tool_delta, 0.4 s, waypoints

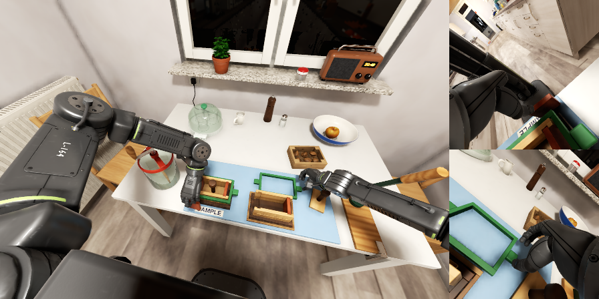R 335 613 350, -12 99 2, 12 0 99, 36, tips 12 15 104, 19 64 106, 5 64 106, -8 34 56, -18 33 50. L -127 576 267, 0 100 1, 29 -1 96, 18, tips 13 -24 105, 20 -54 105, 5 -55 105, -8 -34 56, -18 -33 50. Base. Camera 691, 0 75 66, 100 0 0

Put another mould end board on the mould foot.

R496503509499499506501t500500500i500500500m500500500r500500500l501500500 L502496542501500499501t500500500i499500500m500500500r500500500l500501501 B500500500
